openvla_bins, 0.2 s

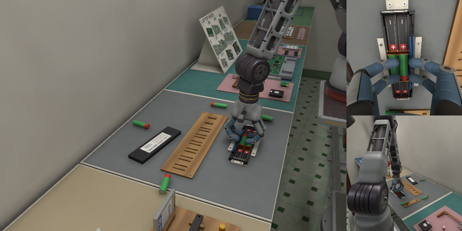R 233 81 1014, 1 87 49, -91 -20 36, 18, tips 18 -17 130, 18 17 130, -18 17 130, -18 -17 131. Base. Camera 583, 0 -87 -49

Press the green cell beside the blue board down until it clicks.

128 127 128 128 128 128 39 128 128 128 128 128 128 128 128 128 128 128 128 128 128 128
